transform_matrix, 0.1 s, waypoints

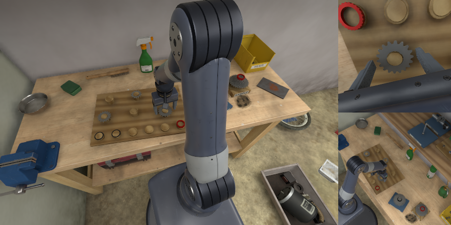R 443 15 54, 0 1 -100, -3 100 1, 84. Camera 10 132 668, 55 -17 -82, -30 -95 0
matrix: -1.000 -0.030 0.003 0.443 -0.030 1.000 0.007 0.015 -0.003 0.007 -1.000 0.054; gripper: 0.084

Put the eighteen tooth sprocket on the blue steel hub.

matrix: -1.000 -0.022 0.005 0.443 -0.022 1.000 0.007 0.015 -0.005 0.006 -1.000 0.051
